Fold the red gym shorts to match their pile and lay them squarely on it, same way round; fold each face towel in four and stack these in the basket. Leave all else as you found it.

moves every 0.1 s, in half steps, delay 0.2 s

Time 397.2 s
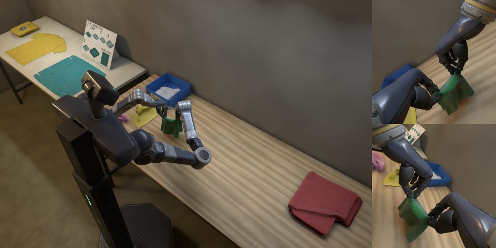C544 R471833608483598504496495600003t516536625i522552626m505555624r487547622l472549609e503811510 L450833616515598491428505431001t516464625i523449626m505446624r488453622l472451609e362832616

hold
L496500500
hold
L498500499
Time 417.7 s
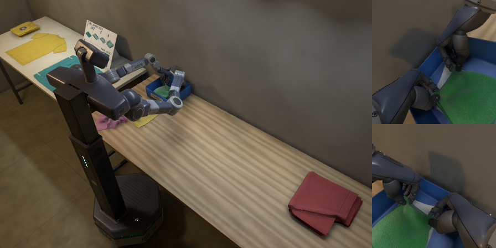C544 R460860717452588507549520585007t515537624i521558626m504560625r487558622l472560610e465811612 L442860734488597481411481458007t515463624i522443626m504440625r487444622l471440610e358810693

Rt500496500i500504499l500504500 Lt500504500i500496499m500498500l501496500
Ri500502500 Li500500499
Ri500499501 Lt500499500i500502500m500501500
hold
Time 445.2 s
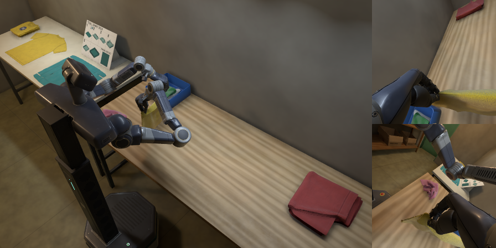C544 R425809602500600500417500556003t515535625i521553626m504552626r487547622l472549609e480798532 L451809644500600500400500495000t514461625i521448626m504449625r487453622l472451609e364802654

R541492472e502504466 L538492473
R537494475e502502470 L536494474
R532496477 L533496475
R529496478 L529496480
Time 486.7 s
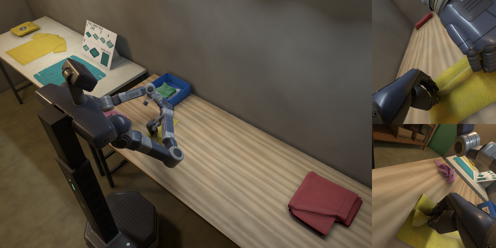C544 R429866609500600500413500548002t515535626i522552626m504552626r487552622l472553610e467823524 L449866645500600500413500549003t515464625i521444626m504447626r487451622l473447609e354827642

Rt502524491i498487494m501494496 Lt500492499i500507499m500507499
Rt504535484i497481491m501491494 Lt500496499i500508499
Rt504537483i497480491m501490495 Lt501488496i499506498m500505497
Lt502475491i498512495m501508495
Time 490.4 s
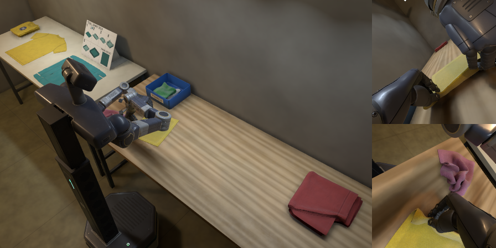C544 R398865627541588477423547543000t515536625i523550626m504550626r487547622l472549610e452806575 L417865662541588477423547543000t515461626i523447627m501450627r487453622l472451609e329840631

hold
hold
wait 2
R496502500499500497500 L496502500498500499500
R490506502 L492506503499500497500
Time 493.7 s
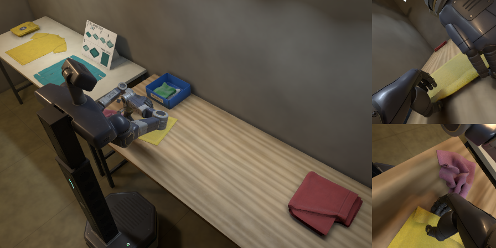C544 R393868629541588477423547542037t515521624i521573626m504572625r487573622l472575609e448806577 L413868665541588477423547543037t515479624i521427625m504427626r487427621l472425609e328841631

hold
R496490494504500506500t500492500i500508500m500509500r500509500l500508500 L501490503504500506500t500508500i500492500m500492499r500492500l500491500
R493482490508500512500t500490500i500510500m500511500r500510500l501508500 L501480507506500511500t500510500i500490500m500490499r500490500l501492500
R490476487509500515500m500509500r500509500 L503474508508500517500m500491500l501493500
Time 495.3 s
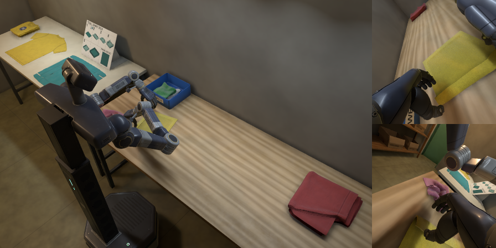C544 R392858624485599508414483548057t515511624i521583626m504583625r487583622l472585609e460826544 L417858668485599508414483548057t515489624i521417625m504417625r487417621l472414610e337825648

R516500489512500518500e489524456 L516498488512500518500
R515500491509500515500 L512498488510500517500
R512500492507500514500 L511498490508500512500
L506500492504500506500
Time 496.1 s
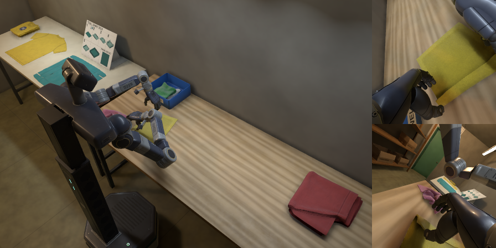C544 R396858622467593518419463545057t515511624i521583626m504583625r487583622l472585609e456833532 L420857666467593518419463545057t515489624i521417625m504417625r487417621l472414610e346819651

hold
R501500494501500503500t500506500i500495500m500495500r500495500l500495500 L504502502501500503500t500494500i500505500m500505500r500505500l500507500
R500502489503500503500 L506504507502500505500l500509500
R502506486504500506500t500506500i500495500m500495500r500495500 L509506509504500506500t500494500i500505500m500505500r500505500l500503499
R502510486504500506500t500504500i500495500m500495500r500495500l500496500 L509508509506500507500t500496500i500505500m500505500r500505500l500502499
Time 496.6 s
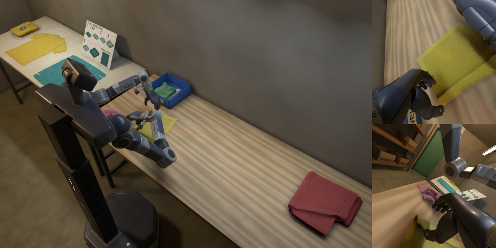C544 R396858622466592519419461545052t515513624i521580626m504581625r487581622l472582609e455834530 L421858666466592519419461545052t515487624i521420625m504419626r487419621l472418610e348818651

R501514487505500509500i500497500m500499500l500496500 L509510510506500507500i500501500m500501500l500501500
R499514488505500509500t501511498i500493499m500497499 L507514508505500509500t500488498i500506499m500503499
R500516491505500509500t500502500i500497500m500499500 L505516504505500509500t500498500i500501500m500501500
R501518494505500509500t500509499i500494499m500496500 L504516502505500509500t500491499i500506500m500504500l500501500
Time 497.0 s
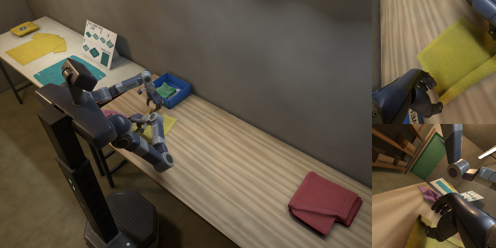C544 R396860619461589522422455543042t515519624i521575626m504576625r487575622l472577609e451838525 L423860669461589522422455543042t515481624i521424625m504424625r487425621l472422609e352816651

R499520497505500509500t499496501i500502500m500499500 L500518500505500509500t500505501i500499501m500501500
R498522499505500509500 L498520499506500507500
R498518499504500506500m500501500 L496518500505500504500m500499500
R498514499503500503500 L496514498503500503500
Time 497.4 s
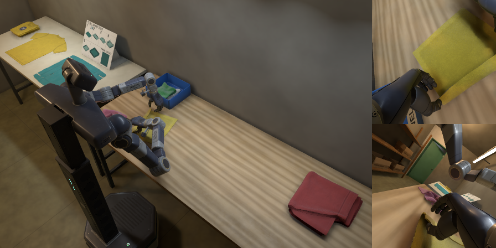C544 R396864619455586525425448542034t515524624i521571625m504573625r487575622l472577609e446842522 L423864670455586525425448542034t515476624i521428625m504427625r487425621l472424609e356815651

R498508499
hold
hold
Rt500499500
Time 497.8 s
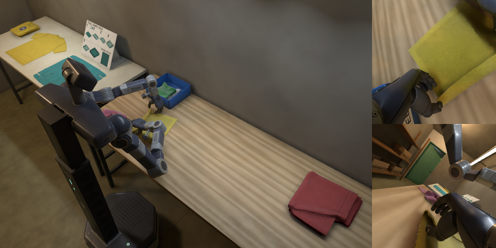C544 R396867619453584527427446541038t515520624i521574625m504574625r487575622l472577609e444843521 L423867670453584526426446541039t515480624i521426626m504426625r487425621l472424609e356815650

hold
R498500499 L498500499
hold
Rt501498500 L498498499
L498498499
hold
Rt500498500
R496500500 L496500500
R493502501 L492500503
R489502504e507496508 L489500504e495494506
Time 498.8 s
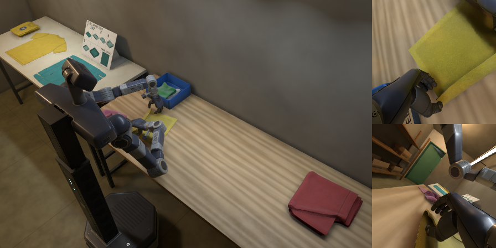C544 R396867619453584527426446541039t515520624i521574625m504574625r487575622l472577609e444842522 L423867670453584526426446541039t515480624i521426626m504426625r487425621l472424609e356816650

R487502505 L487500505
R485502504 L486500507500500500500
R485500504t500499501 L484500506
R484500506 L484498506
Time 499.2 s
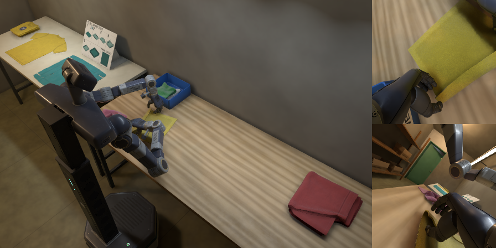C544 R394867620453584526426446541039t515520624i521574625m504574625r487575622l472577609e445842523 L421867672453584526426446541039t515480624i521426626m504426625r487425621l472424609e353815651

R486502507 L484500506
R487502505 L484500506
R487502505t500498500 L487500505
R488502503 L489500504
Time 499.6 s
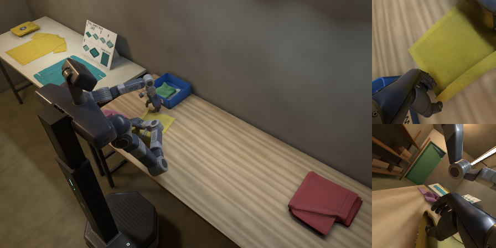C544 R391867622453584526426446541039t515520625i521574625m504574625r487575622l472577609e445842525 L417867673453584526426446541039t515480624i521426626m504426625r487425621l472424609e351816652

R492502503 L490498502
L493498501
R496502500
Rt500497500
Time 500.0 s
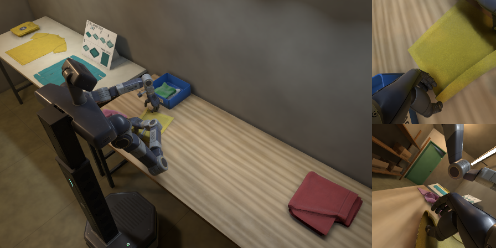C544 R389867623453584526426446541039t515520624i521574625m504574625r487575622l472577609e445842526 L415867674453584526426446541039t515480624i521426626m504426625r487425621l472424609e349817652

hold
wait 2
R499498497
L498496499
R498498499
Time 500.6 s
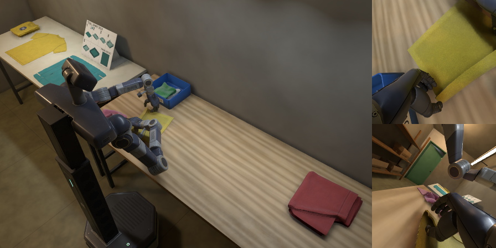C544 R389867623453584527426446541039t515520624i521574625m504574625r487575622l472577609e445842526 L415867674453584526426446541039t515480624i521426626m504426625r487425621l472424609e349817652

R496496498 L498496499
R496498500 L496496500
R495500502t499499500 L493498501
R493498501 L490500502
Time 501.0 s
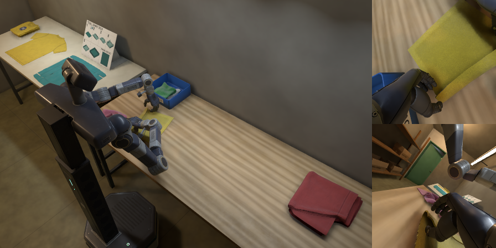C544 R389867623453584526426446541041t515518624i521574625m504574625r487575622l472577609e445842526 L415867675453584526427446541039t515480624i521426626m504426625r487425621l472424609e349816652

R490498502t499500500 L489500504
R489500504 L489498504
R489500504t500501500 L488498503
R490500502 L489498504
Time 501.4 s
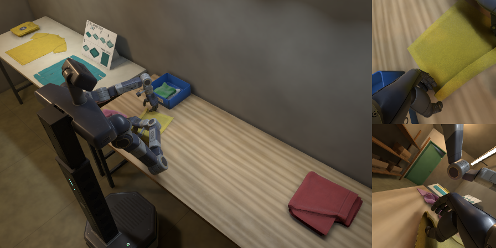C544 R387867624453584526426446541041t514518624i521574625m504574625r487575622l472577609e445842527 L413867676453584526426446541039t515480624i521426626m504426625r487425621l472424609e347817652

R492500503t501502500 L489498504
R492500503 L492496503
R492498503 L493496501
R490498502t501501501 L493492501
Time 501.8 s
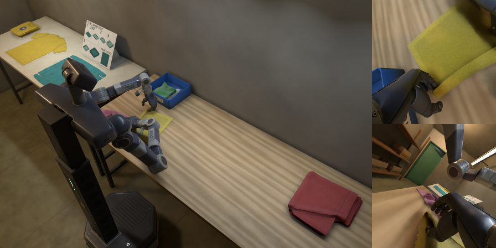C544 R385867625453584526426446541040t515519624i521574625m504574625r487575622l472577609e444842529 L411866677453584526426446541039t515480624i521426626m504426625r487425621l472424609e346817652

R491500500 L493492501
R491500500t500501500 L495490502
R493498501t500500499 L495490502
R496498500
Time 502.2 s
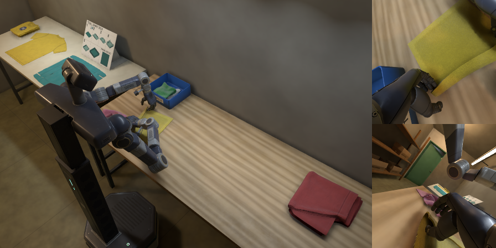C544 R384867626453584526426446541039t515520625i521574625m504574625r487575622l472577609e444842530 L410865678453584526426446541039t515480624i521426626m504426625r487425621l472424609e345817653

hold
L499498497
hold
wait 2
R500498500497500497500t500496500i500505500m500504500r500504500l500504500
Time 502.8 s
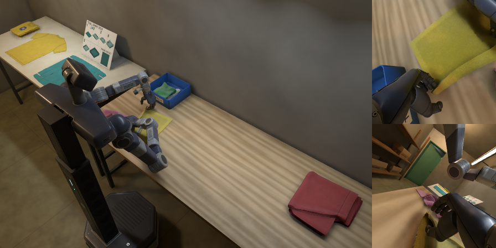C544 R383867626453584526427446541039t515520624i521574625m504574625r487575622l472577609e444842530 L409864678453584526426446541039t515480624i521426626m504426625r487425621l472424609e344817653

R499498502495500491500
R497498501496500489500e522484519
R496498500495500491500i500501500
R495498502495500491500
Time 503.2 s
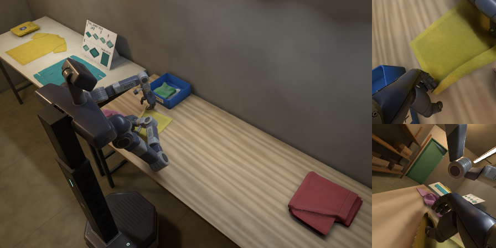C544 R383867627457587524424451542046t515517624i521578625m504578625r487579622l472580609e447840532 L409864678453584526426446541039t515480624i521426626m504426625r487425621l472424609e345817653

R495498502495500491500
R496498500495500491500
R496498500496500494500
R493498501
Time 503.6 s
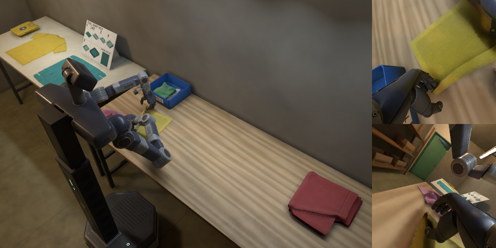C544 R382867627463591520421458544047t515516624i521578625m504578625r487579622l472580609e450837536 L409864678453584526426446541039t515480624i521426626m504426625r487425621l472424609e345817653

R495500502
R492500503501500498500
R489500504
R489500504
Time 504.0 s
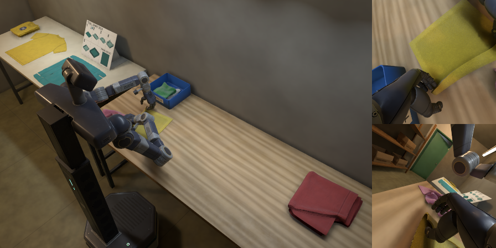C544 R381867628465591520420459544047t515516624i521578625m504578625r487579622l472580609e450836538 L409864678453584526426446541039t515480624i521426626m504426625r487425621l472424609e344817653

R489500504
R487500505
R487500505
R492498503
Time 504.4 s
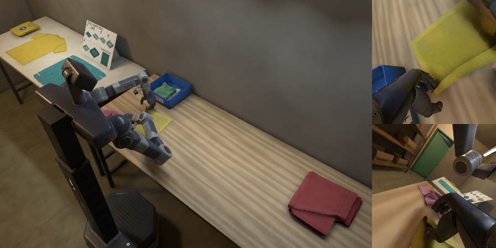C544 R378867629465591520420460544047t515516624i521578625m504578625r487579622l472580609e450836540 L409864678453584526426446541039t515480624i521426626m504426625r487425621l472424609e344817653

hold
hold
hold
hold
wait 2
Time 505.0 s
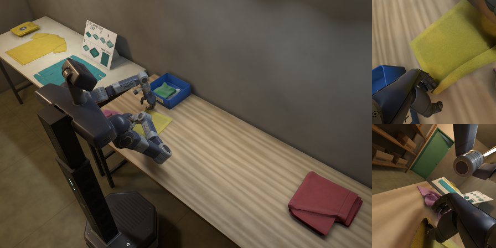C544 R377867630465591520420460544047t515516624i521578625m504578625r487579622l472580609e449836541 L409864678453584526426446541039t515480624i521426626m504426625r487425621l472424609e344817653

R502500496
hold
R499498497
hold
Rt500504500i500496500m500496500r500495500l500496500 Lt500496500i500505500m500504500r500504500l500504500
Rt500505500i500495500m500495500l500495500 L498500499t500495500m500505500
R501500498r500495500 L496502498t500495500i500506500m500505500r500504500l500505500
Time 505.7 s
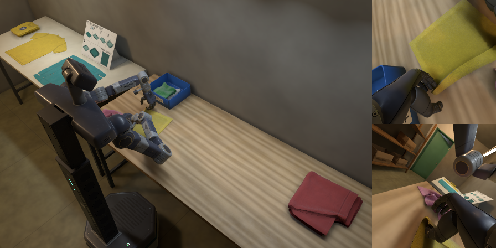C544 R377867630465591520420459544047t515516624i521578625m504578625r487579622l472580609e449836541 L409864678453584526426446541039t515480624i521426626m504426625r487425621l472424609e344817653

Rt500504500i500496500m500495500r500494500l500495500 L496504498t500496500i500506500m500505500r500504500l500505500
R499500497t500503500i500496500m500495500r500494500l500495500 L498504499t500496500i500506500m500505500r500504500l500505500
R499500497t500503500i500496500m500495500r500494500l500495500 L498502499t500496500i500506500m500505500r500504500l500505500
Rt500503500i500496500m500495500r500494500l500495500 L498502499t500496500i500506500m500505500r500504500l500506500
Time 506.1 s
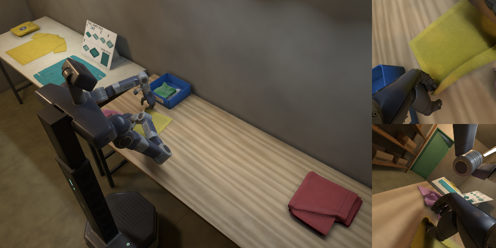C544 R378867630465591520420460544036t515521624i521572625m504572625r487572622l472574609e449836541 L409865678453584526426446541026t515475624i521434626m504432625r487431621l472430609e344817653

Rt500503500i500496500m500495500r500494500l500495500 L499504497t500496500i500506500m500505500r500504500l500506500
R501500498t500504500i500496500m500495500r500494500l501495500 L499506497t500496500i500506500m500505500r500504500l500506500
Rt500504500i500496500m500495500r500494500l501494500 L499506497t499496500i500506500m500505500r500504500l500506500
R502500496t500504500i500496500m500495500r500494500l500494500 L499506497t499496500i500506500m500505500r500504500l501506500
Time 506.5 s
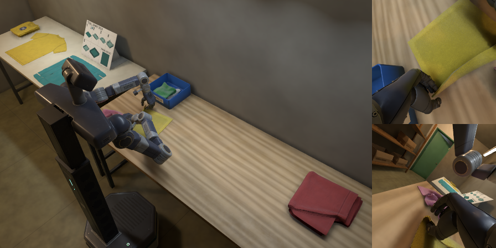C544 R378867630465591520420460544027t515525624i521567625m504565625r487564622l472568609e449836541 L409866678453584526426446541015t516470624i521441626m504439625r487436621l472437609e344818652

Rt500504500i500496500m500495500r500494500l500495500 L501506498t500495500i500507500m500505500r500504500l501506500
R502500496t500504500i500496500m500495500r500494500l500495500 L502506496t500495500i500507499m500505500r500504500l500506500
Rt500504500i500496500m500495500r500494500l500494500 Lt500495500i500506499m500505500r500504500l500506500
Rt499504500i500495500m500495500r500494500l500494500 L499500497t500494500m500505500r500504500l500506500
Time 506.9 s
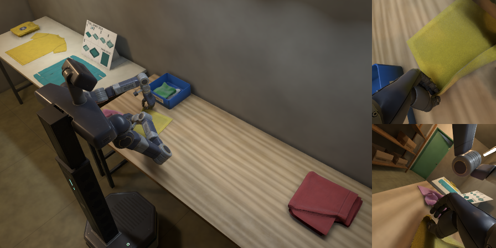C544 R378867630465591520420459544017t516529624i521562625m504559625r487557622l472561609e449836540 L409868678453584526426446541004t515465625i521448626m504445625r487441621l473444610e344818652

Rt499504500i500495500m500495500r500494499l500494500 Lt500492500m500506500r500505500
Rt500505500i500495500m500495500r500495499l500494500 Lt500495498m500501499r500507500
Rt500505500i500495500m500495500l500494500 Lt502482494i499510496m500505498r500508500
Rt500505500i500495500m500495500 Lt503470488i498516493m501508496
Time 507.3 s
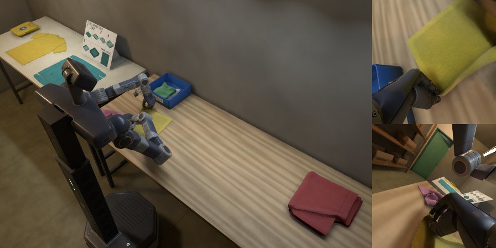C544 R378867630465591520420459544006t515534624i521557625m504553625r487549622l472554610e449836540 L409868678453584526426446541000t514465626i521449626m504450626r487446621l472451610e344818652

Rt500505500i500495500m500495500 Lt505462483i497519491m501510495
Rt500506500i500494499
Ri500493498
Rt501516495i499491497m501494497
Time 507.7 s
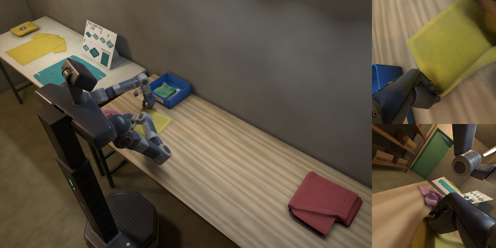C544 R378867630465591520420459544000t515536625i521553626m504550627r487547621l472549610e449836540 L409868678453584526426446541000t515464626i522451625m504451625r487453621l472451610e344818652

Rt503528489i498485494m501490495
Rt504536482i497481491m501488492
Rm501488493
R499500497
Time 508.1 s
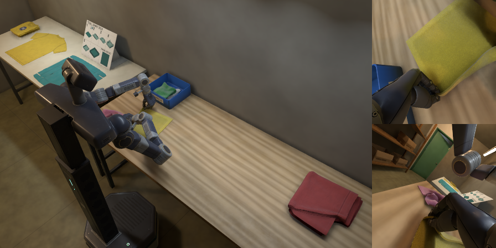C544 R378867630465591520420459544000t516538626i522551626m504549627r487547621l472548609e449836540 L409868678453584526426446541000t515463625i522450625m504451625r487453621l472451610e344818652

hold
Rt502534483
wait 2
R499492497499502497500 L498496499499502497500
R498486495497502497500 L498492499496502494500
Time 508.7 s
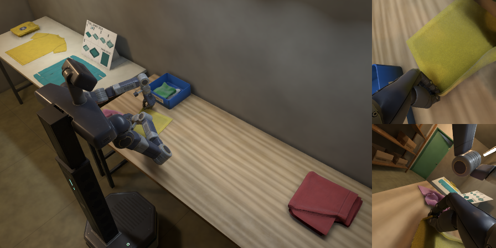C544 R378867630465591520420459544000t517539625i523550626m508550627r487547621l472548609e449836540 L409868678453584526426446541000t515463625i522450625m504451625r487453621l472451610e344818652

R498482495496504494500 L499488497495502491500
R498480495496504494500e518482513 L499486497495502491500
R501476494497504492500e519480515 L498486499494502489500
R502474495495504491500 L500484500492502488500
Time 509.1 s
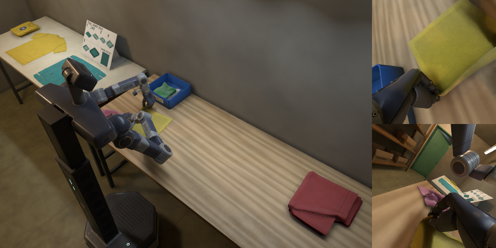C544 R378864629468593518420463547000t517539625i523550626m508550627r487547621l472548609e452834542 L409867678457587525425451543000t515463625i522450626m504451625r487453621l472451610e342819652

R502474495493502490500 L501480498490504487500
R505474494493502490500 L500476500491504485500
R508472493494502489500 L501474498491502485500
R509472491492500488500 L503472497491502485500
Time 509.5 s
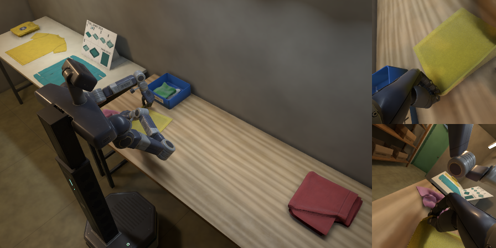C544 R379859628475596515419471550000t517539625i523551626m508550627r487547621l472548609e456829546 L409863678467592520421461548000t515463625i522450626m504451625r487453621l472451610e339820652

R511474490492500488500 L506468496491502485500
R514476489492500488500 L510466493489502484500e494494504
R516476488493500490500 L516466489490500483500e496494505
R517478486495500491500 L519466487491500485500
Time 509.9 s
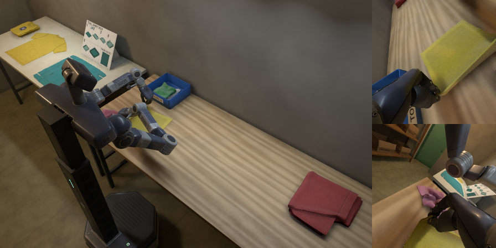C544 R382854626484598510417481552000t517539625i523551626m508550627r487547621l472548609e459823550 L411857677478597514418474551000t515463625i522450626m504451625r487453621l472451610e337820652

R518480484496500494500 L521468483492500488500
R522482481497500497500 L524472480495500491500
R524484480 L526476481498500495500
R523486482499500497500e517488486 L529478480497500497500
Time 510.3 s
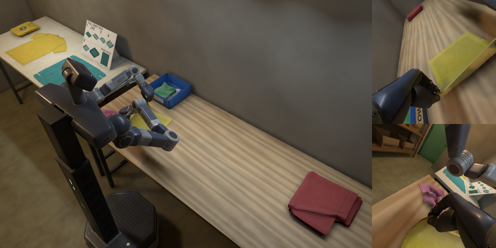C544 R386849624490599506416488553000t517539625i523551626m508550627r487547621l472548609e462820550 L416850674489599507416487553000t515463625i522450626m504451625r487453621l472451610e338819652

R523488484 L529482480497500497500
R521490483497500497500 L526486481
R520492485 L523488482499500497500
R516494488 L520490485499500497500
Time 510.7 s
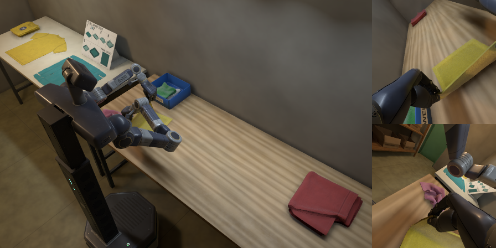C544 R392846620492600505416490553000t517539625i523551626m508550627r487547621l472548609e465818547 L422846670491599505416490553000t515463625i522450626m504451625r487453621l472451610e342818653

R508496493 L511494490
hold
L498498499
L498498499
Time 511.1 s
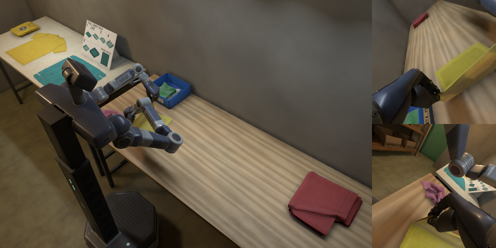C544 R395845618492600505416491553000t517539625i523551626m508550627r487547621l472548609e466818545 L426844668492600505416491553000t515463625i522450626m504451625r487453621l472451610e344817653

hold
hold
hold
hold
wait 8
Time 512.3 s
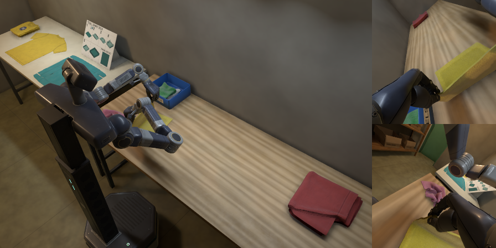C544 R395845618492600505416491553000t517539625i523551626m508550627r487547621l472548609e466818545 L426844668492600505416491553000t515463625i522450626m504451625r487453621l472451610e344817653

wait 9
R505500494502500501500 L508498493502500501500
R514500489503500503500 L515500487503500503500
R518502484504500506500 L521500483504500506500
R521502483504500506500 L523500482504500506500
R523504482506500507500 L526502481506500507500
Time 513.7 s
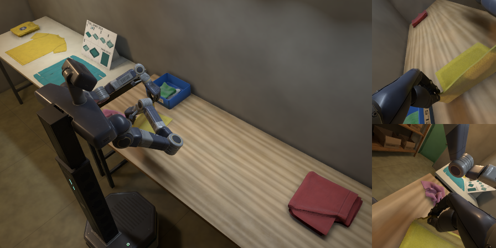C544 R397846617490599507416488553000t517539625i523551626m508550627r487547621l472548609e466820540 L429845666490599506416488553000t515463625i522450626m504451625r487453621l472451610e347816653

R524506480505500509500 L526504481506500507500
R524508480505498509500 L529506478506500507500
R527510479505498509500 L532506477507500510500
R527510479505500509500e491516452 L532508477507500510500
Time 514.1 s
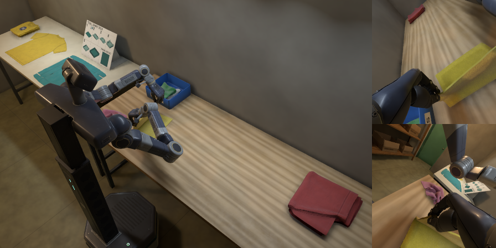C544 R403847613484598510417480552000t517539625i523551626m508550627r487547621l472548609e465825530 L435846662484598510417481552000t515463625i522450626m504451625r487453621l472451610e353814652

R527512479507500510500e488516453 L532512477507500510500
R527516479505500509500 L532514477507500508500
R529520480503500508500 L530518476506500507500
R526524481505500509500 L529524478506500507500
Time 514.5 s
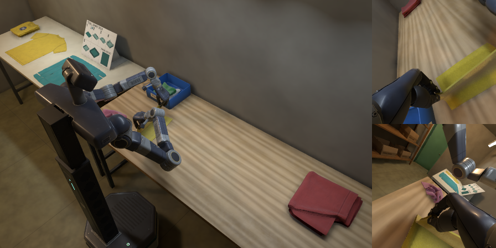C544 R409850609476596515418472551000t517539625i523551626m508550627r487547621l472548609e462829519 L442848657477596515418472551000t515463625i522450626m504451625r487453621l472451610e362811650

R525528483506500507500 L529528480506500507500
R523530484504500506500 L529528480504500506500
R521530483504500506500 L525530483504500506500
R517528486504500506500 L520530485504500506500
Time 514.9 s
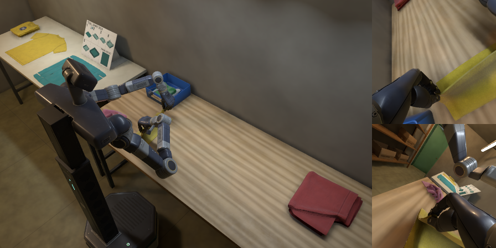C544 R415856605471594518420465550000t517539625i523551626m508550627r487547621l472548609e456833511 L449854653471594518420466550000t515463625i522450626m504451625r487453621l472451610e370809646

R514526489502500505500 L517528486504500506500
R511526490501500503500e491504490 L514528489
R510526491501500503500e493502490 L513528490504500502500
R510524493501500503500 L510526491503500503500
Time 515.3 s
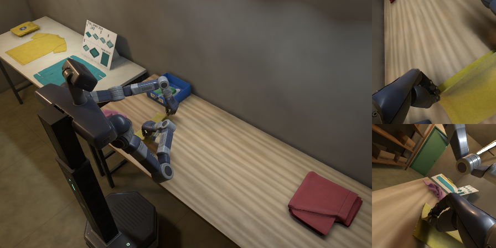C544 R418862603467592521422461549000t517539625i523551626m508550627r487547621l472548609e452836507 L453861650466592520422461549000t515463625i522450626m504451625r487453621l472451610e376808642

R505522494501500503500 L507524494
R505520494502500501500 L504520495502500501500
R504516495502500501500 L502516495502502501500
L501508498
